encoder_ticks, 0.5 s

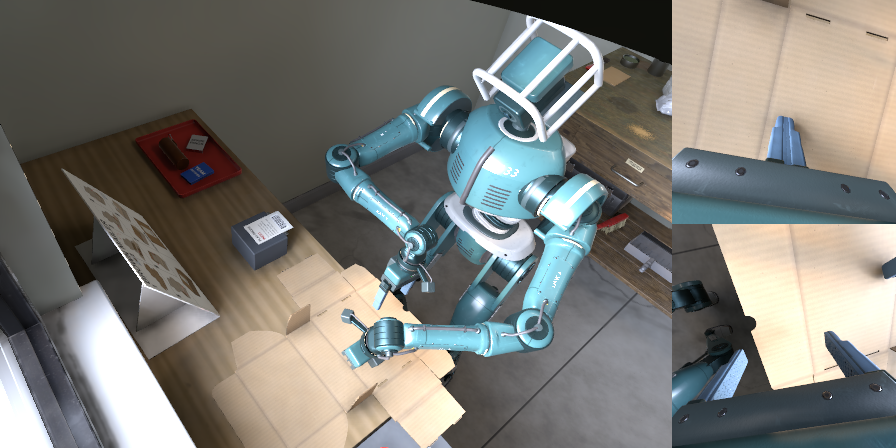R joints 77 10 -92 103 65 -90 3, 394 35 894, 20 0 -98, 98 0 20, 100. L joints 68 24 -72 65 85 -77 -54, 570 93 867, 0 -35 -94, -100 0 0, 0. Torso joints 400. Base. Camera 1053 438 1957, -48 -47 -74, -77 62 11
2930,2166,1003,3224,2792,1029,2086,100,2823,2316,1233,2783,3010,1171,1435,0,400,0,0,2048

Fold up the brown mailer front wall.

2908,2157,940,3241,2662,1055,2143,100,2815,2309,1229,2769,3006,1178,1430,0,399,0,0,2048
